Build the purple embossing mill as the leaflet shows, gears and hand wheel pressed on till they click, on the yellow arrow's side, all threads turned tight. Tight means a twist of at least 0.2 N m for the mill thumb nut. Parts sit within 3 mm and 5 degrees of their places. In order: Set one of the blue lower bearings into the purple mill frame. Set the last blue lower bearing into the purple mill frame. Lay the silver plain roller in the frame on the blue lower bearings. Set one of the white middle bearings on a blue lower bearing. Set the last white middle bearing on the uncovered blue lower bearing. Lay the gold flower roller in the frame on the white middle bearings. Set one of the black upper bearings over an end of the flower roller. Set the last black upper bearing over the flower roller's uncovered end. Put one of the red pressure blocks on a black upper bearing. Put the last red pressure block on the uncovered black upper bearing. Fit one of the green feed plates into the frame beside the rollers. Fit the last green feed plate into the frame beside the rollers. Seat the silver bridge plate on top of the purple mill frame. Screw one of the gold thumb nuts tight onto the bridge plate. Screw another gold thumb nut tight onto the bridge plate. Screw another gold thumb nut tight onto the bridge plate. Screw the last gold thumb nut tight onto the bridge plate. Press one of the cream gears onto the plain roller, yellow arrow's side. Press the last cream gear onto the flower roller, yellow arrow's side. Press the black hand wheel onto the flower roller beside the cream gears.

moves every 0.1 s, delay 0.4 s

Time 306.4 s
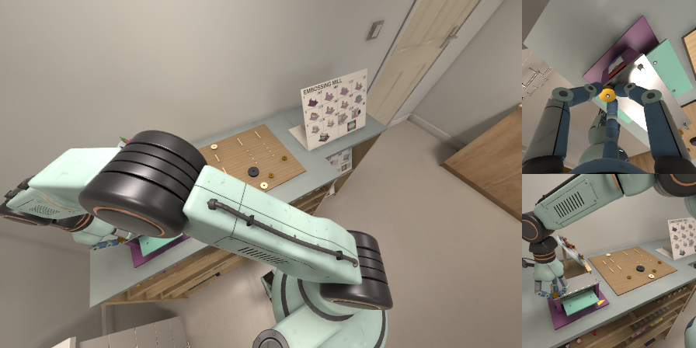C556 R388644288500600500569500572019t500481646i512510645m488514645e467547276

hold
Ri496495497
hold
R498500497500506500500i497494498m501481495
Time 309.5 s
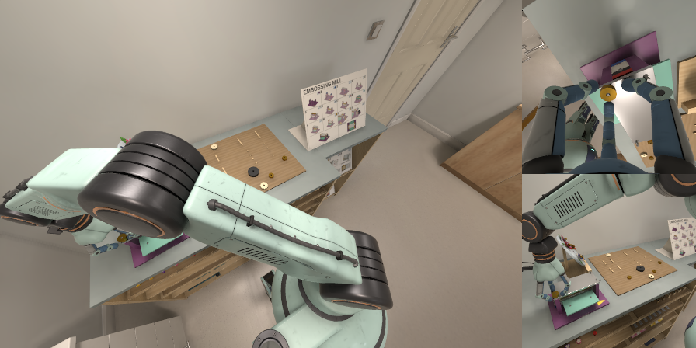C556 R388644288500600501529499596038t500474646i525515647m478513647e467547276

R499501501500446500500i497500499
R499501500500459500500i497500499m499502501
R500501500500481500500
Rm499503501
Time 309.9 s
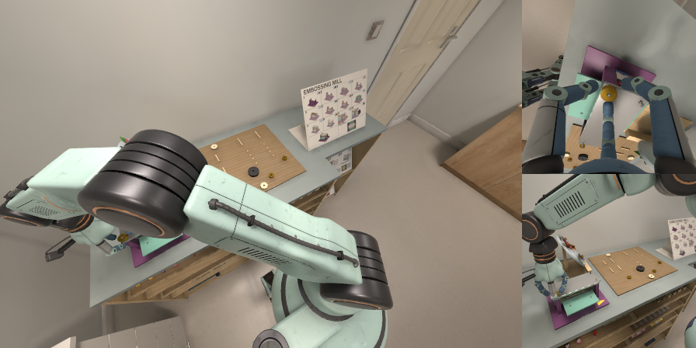C556 R388644287500600500450500586038t500474646i526513648m478511646e467546276

Rm499503501
hold
Rm498503501
hold
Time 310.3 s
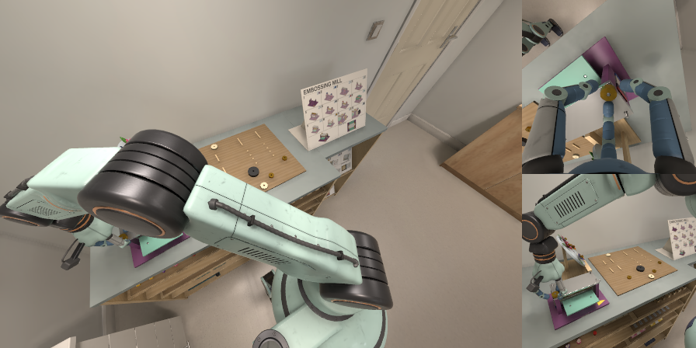C556 R388644288500600500415500553036t500474646i523513647m478512646e467546276

hold
Rt500504501i495497500m503499501
hold
R500501500499500499500t500504500i495497500m504498500
R500501499t500506500i495497500m505498500
Rt500506500i495497500m505497500
R500501499500502500500t500505500i495497500
R500501500500511500500t500501499i498499499m501500500
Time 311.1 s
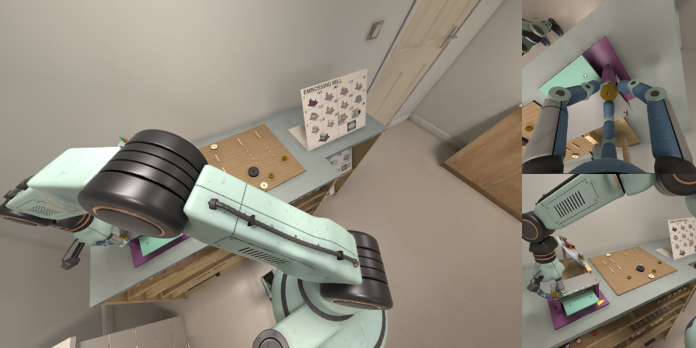C556 R388644288500600500415500553030t500477647i519511647m480512647e467546276

R500501500500520500500t500505497i493496496m505496497
R500501500500525500500t500509495i488494493m510493494
R500501499500525500500t500513495i485493492m512490493
R500500500500525500500t500512495
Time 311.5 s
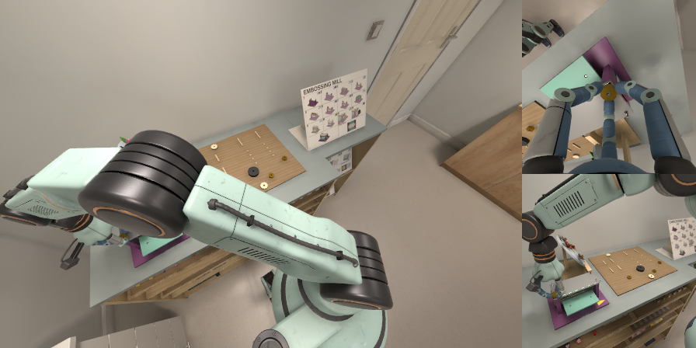C556 R388644287500600500416500555022t500481647i516509648m483510647e467547277

R500500500500525500500i485495493
R500500500500525500500t500508496i486498494m508489495
R500500500500525500500t500509496i484499493m508487494
R501500501499525500500t500510496i483501493m508485494
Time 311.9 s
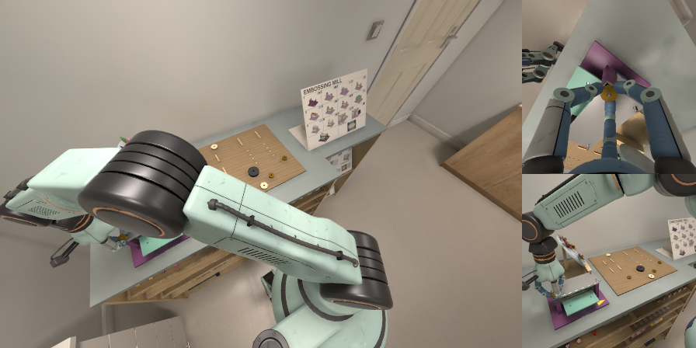C556 R388644287500600500441500581019t500483646i516506646m485511646e467546276

R501500501499525500500i482502493m507483493
R501500501500525500500i481504494m505481494
R501500500501524500500i481507493
R501500500500524500500
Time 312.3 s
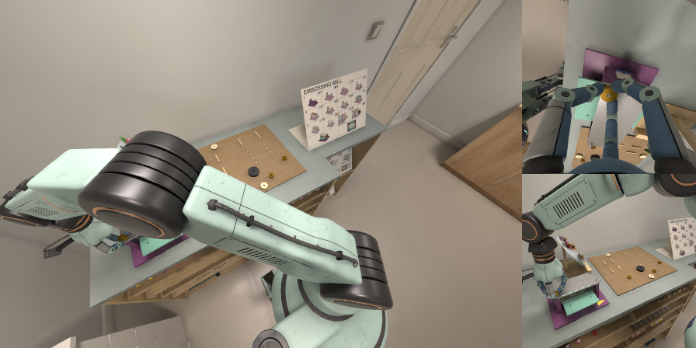C556 R388644287501600500475500597019t500483646i516503646m488514645e467547276

R502500500500525500500t501512494i484504494m504480493
R503500499500525500500
R503500498500525500500
R503500498500525499500
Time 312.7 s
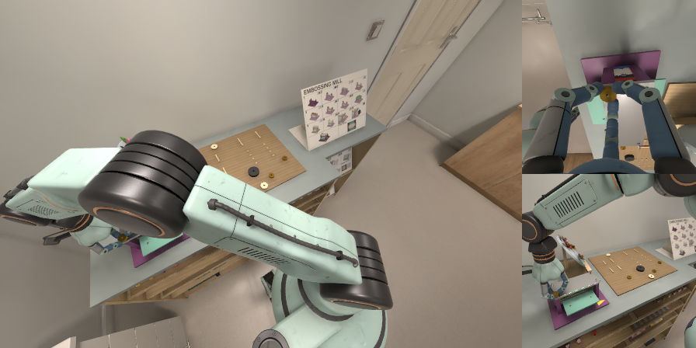C556 R388644288500600500511500599018t500482647i513507646m489515645e467547276

R502499497500525499500t501512494i489497495m502480494
R500499497500525500500t501513494i494493496m501481495
R500500498500525500500t501513494i491491495
R499500499500525500500
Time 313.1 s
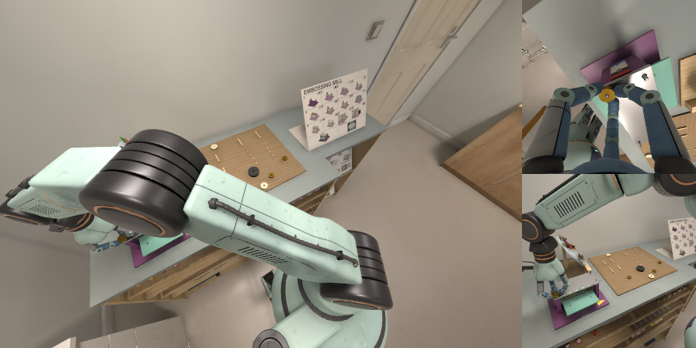C556 R388644288500600500547500588018t500481647i509512645m491514644e467546277

R499500499500524500500
R499501500500524500500i486492493m508492496
R500501500500525500500m509495496
R500501500500525500500
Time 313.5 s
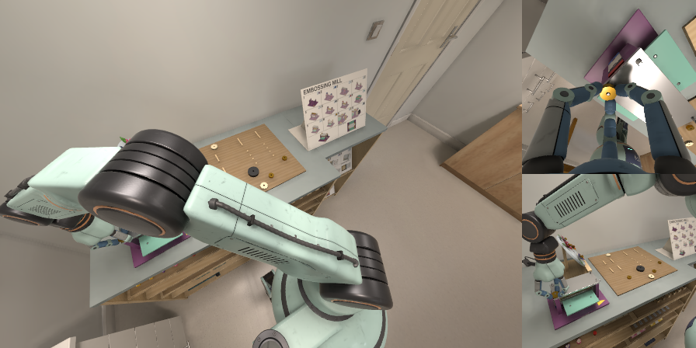C556 R388644287500600500576500565020t500481647i514511646m486508645e467546277

R500501499500523500500i484493492m511493494
R500501500500514500500
R499501500500505500500
hold
